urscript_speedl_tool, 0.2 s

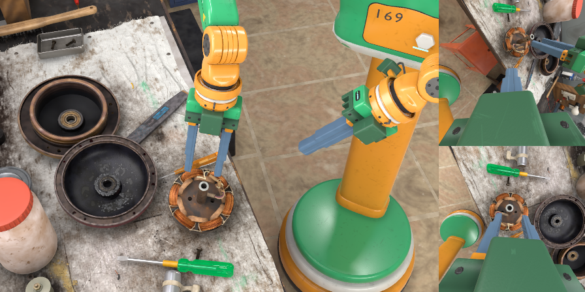R -47 709 538, -18 97 -19, -98 -16 12, 38. L 122 671 545, -68 72 9, -72 -69 10, 0. Camera 856, -2 77 63, 100 3 0

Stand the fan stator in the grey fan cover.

speedl(in_tool([0.014, -0.020, 0.107, 0.04, 0.02, -0.03]), a=5) # right
rq_move(134) # right
speedl(in_tool([0.000, 0.000, 0.000, 0.00, 0.00, 0.00]), a=5) # left
rq_move(255) # left
